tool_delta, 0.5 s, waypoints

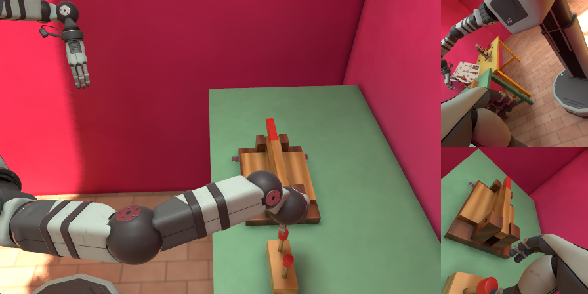R 154 728 507, 0 100 0, 47 -1 88, 52, tips 13 7 105, 20 71 105, 5 71 105, -8 34 56. L -466 675 1021, -6 100 -2, -39 0 92, 73, tips 12 4 105, 18 -82 106, 3 -82 106, -11 -83 102. Base. Camera 892, 0 70 72, 100 1 0

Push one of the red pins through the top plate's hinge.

R500480485500500500501t500500500i500500500m500500500r500500500 L500500500500500500501i500500500m500500500r500500500 B500500500
